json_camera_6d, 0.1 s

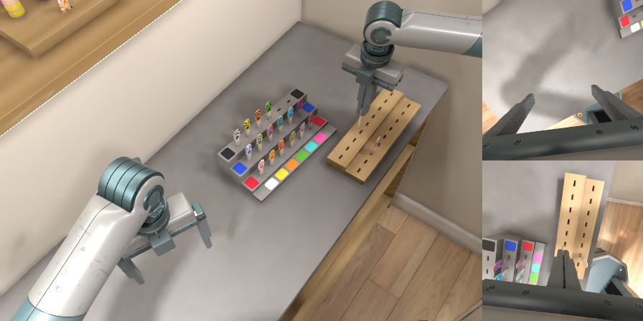R 309 -131 1064, 8 57 82, 77 49 -41, 1. L -127 183 786, 8 56 82, 88 -43 21, 128. Base. Camera 952, -8 -56 -82
{"right": {"position": [0.309, -0.131, 1.064], "rotation": [0.633, -0.665, 0.396, 0.770, 0.486, -0.414], "gripper": 0.001}, "left": {"position": [-0.127, 0.183, 0.786], "rotation": [-0.475, -0.702, 0.531, 0.876, -0.434, 0.209], "gripper": 0.128}, "base": [0.000, 0.000, 0.000]}

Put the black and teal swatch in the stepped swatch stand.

{"right": {"position": [0.264, -0.156, 1.045], "rotation": [0.639, -0.667, 0.383, 0.764, 0.494, -0.415], "gripper": 0.000}, "left": {"position": [-0.127, 0.183, 0.786], "rotation": [-0.475, -0.702, 0.531, 0.876, -0.435, 0.208], "gripper": 0.128}, "base": [0.000, 0.000, 0.000]}
